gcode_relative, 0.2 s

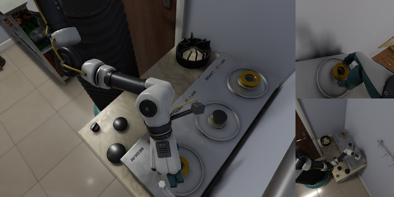R 499 -589 130, 18 1 -98, 25 -97 4, 52, tips 15 13 124, 24 82 125, 6 78 125, -10 43 56, -22 42 51. Base. Camera 492 -700 683, -20 50 -84, 97 22 -9

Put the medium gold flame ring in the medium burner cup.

G91 G1 X0.7 Y0.6 Z0.0 A0.0 B0.0 C0.0 S37.0
